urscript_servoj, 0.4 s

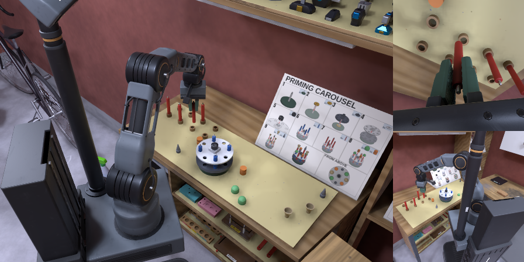R joints -54 25 95 0 61 -19, 340 383 143, 0 0 -100, -96 29 0, 13. Torso joints 531. Base. Camera 79 -675 922, 19 74 -64, 97 -26 -2
servoj([-0.9386, 0.4302, 1.6521, -0.0010, 1.0608, -0.3374])
rq_move(221)
set_torso([0.531])
set_base([0.000, 0.000, 0.0000])

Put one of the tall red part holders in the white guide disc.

servoj([-0.7834, 0.2159, 1.8052, 0.0030, 1.1278, -0.4946])
rq_move(254)
set_base([0.000, 0.000, -0.0001])
